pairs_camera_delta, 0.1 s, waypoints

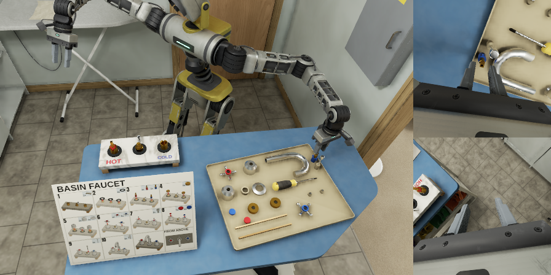R -591 -307 1195, -24 89 38, -90 -35 25, 52. L 474 50 1233, -4 64 76, -90 31 -31, 27. Base. Camera 1040, 5 -64 -76

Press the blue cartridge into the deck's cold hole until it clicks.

R: position x=+0 y=+0 z=+0 rotation rx=+0.0 ry=-0.3 rz=-0.4 | L: position x=-3 y=+21 z=+26 rotation rx=-0.1 ry=+0.0 rz=-0.1 | base forward=+0 left=+0 turn_left=+0.0
